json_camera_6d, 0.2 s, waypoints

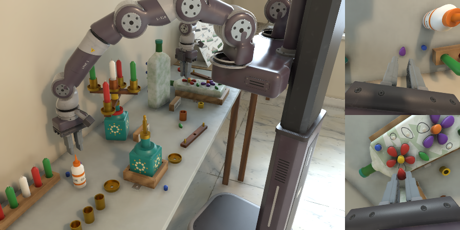R 61 -196 1474, -3 87 49, 76 34 -56, 17. L -319 108 1007, -1 87 49, -69 35 -64, 22. Base. Camera 659, 2 -87 -49
{"right": {"position": [0.061, -0.196, 1.474], "rotation": [0.653, -0.355, 0.669, 0.757, 0.335, -0.561], "gripper": 0.017}, "left": {"position": [-0.319, 0.108, 1.007], "rotation": [0.727, 0.345, -0.594, -0.687, 0.349, -0.638], "gripper": 0.022}, "base": [0.000, 0.000, 0.000]}

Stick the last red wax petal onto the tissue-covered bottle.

{"right": {"position": [0.061, -0.195, 1.474], "rotation": [0.653, -0.352, 0.670, 0.757, 0.336, -0.561], "gripper": 0.011}, "left": {"position": [-0.321, 0.112, 1.013], "rotation": [0.722, 0.352, -0.596, -0.691, 0.341, -0.637], "gripper": 0.022}, "base": [0.000, 0.000, 0.000]}
